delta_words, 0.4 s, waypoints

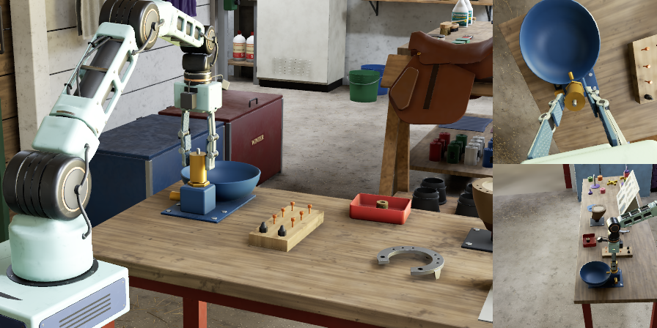R -110 517 1852, 0 100 1, 88 1 -47, 50. Base. Camera 1470, 0 27 96, 100 -1 0

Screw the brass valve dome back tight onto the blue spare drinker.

R right 0 tipaway 0 close 21 B500500500
